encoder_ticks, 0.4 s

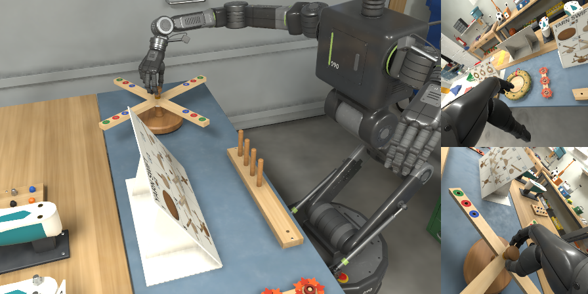R joints 75 66 -69 69 107 -63 -45, 545 -446 152, 0 0 -100, 76 65 0, 31, tips 15 23 125, 24 69 126, 6 70 126, -10 40 66, -21 39 60. L joints 102 92 -59 115 83 -96 37, 361 463 385, 1 0 -100, -96 -29 0, 96, tips 15 12 123, 21 -106 124, 4 -106 125, -13 -107 122, -28 -104 102. Torso joints 263. Base. Camera 990 866 852, -39 -72 -58, -88 47 0
2899,2799,1259,2833,3268,1336,1531,31,15,23,125,24,69,126,6,70,126,-10,40,66,-21,39,60,3210,3093,1373,3361,2990,952,2469,96,15,12,123,21,-106,124,4,-106,125,-13,-107,122,-28,-104,102,263,0,0,2048

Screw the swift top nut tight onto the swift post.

2900,2750,1293,2738,3312,1229,1349,16,15,29,124,23,63,125,6,67,125,-10,40,65,-21,39,60,3210,3094,1373,3362,2990,951,2469,96,15,12,123,21,-106,124,4,-106,125,-13,-107,122,-28,-104,102,263,0,0,2048
